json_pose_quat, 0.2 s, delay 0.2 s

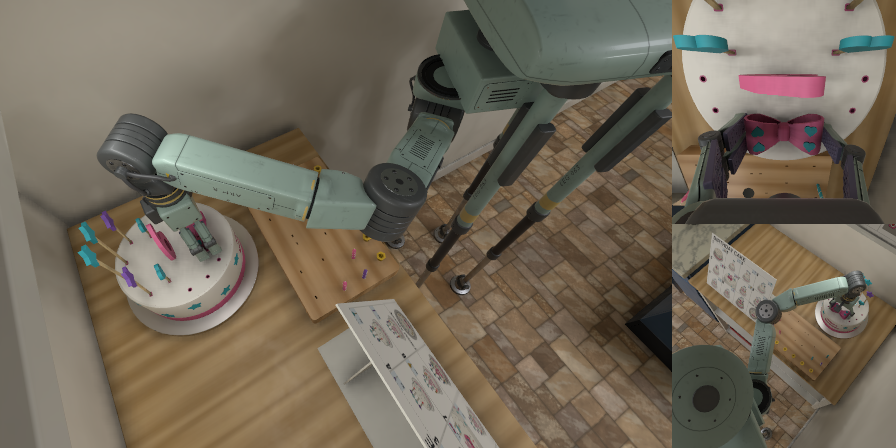R 764 201 990, 0 1 -100, 38 -92 -1, 87. Base. Camera 553 539 1591, -9 -46 -88, -99 16 1
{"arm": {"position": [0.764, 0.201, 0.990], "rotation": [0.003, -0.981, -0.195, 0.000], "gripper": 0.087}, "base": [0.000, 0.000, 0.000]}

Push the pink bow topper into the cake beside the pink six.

{"arm": {"position": [0.764, 0.201, 0.987], "gripper": 0.076}}
